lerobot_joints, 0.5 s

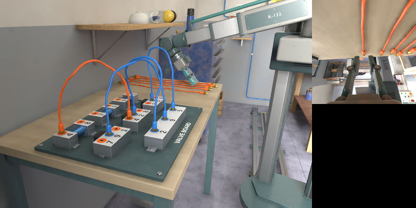R joints 78 74 100 99 0 -112 0, 151 -484 59, -13 60 -79, -98 -21 0, 24. Torso joints 698. Base. Camera 1192 42 355, -76 -55 -34, -59 81 0
{"j1.pos": 78.1, "j2.pos": 74.2, "j3.pos": 99.9, "j4.pos": 99.0, "j5.pos": -0.2, "j6.pos": -112.1, "j7.pos": 0.0, "grip.pos": 25, "t1.pos": 698.3, "forward.pos": 0.0, "left.pos": 0.0, "turn_left.pos": 0.0}

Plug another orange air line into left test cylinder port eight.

{"j1.pos": 78.3, "j2.pos": 69.6, "j3.pos": 98.1, "j4.pos": 97.2, "j5.pos": 0.3, "j6.pos": -113.2, "j7.pos": 0.4, "grip.pos": 25, "t1.pos": 698.4, "forward.pos": -0.1, "left.pos": 0.0, "turn_left.pos": 0.0}
